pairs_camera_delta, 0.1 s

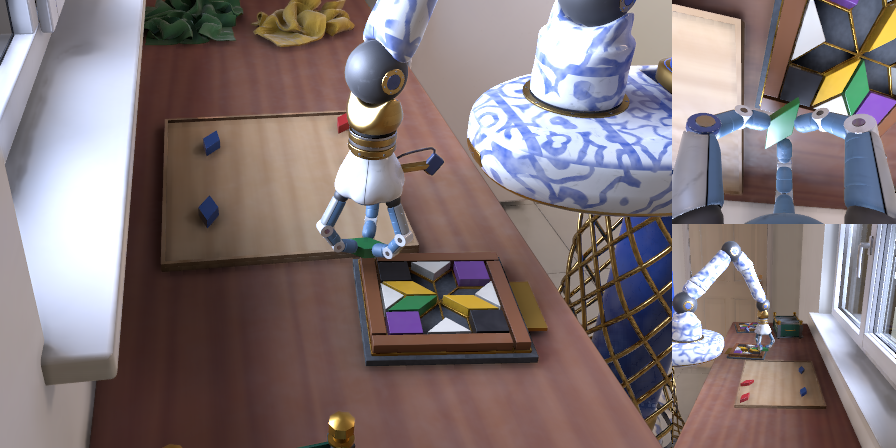R 40 32 1074, -3 84 54, -17 53 -83, 28, tips 0 -25 133, 18 11 133, -18 11 132. Base. Camera 667, 3 -84 -54

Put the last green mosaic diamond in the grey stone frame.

position x=+36 y=+7 z=-8 rotation rx=+0.1 ry=-7.9 rz=-5.4 grip=-15 thumb thumb_x=+0 thumb_y=+4 thumb_z=-2 index index_x=-3 index_y=-3 index_z=-2 middle middle_x=+2 middle_y=-3 middle_z=-1 | base forward=+0 left=+0 turn_left=+0.0
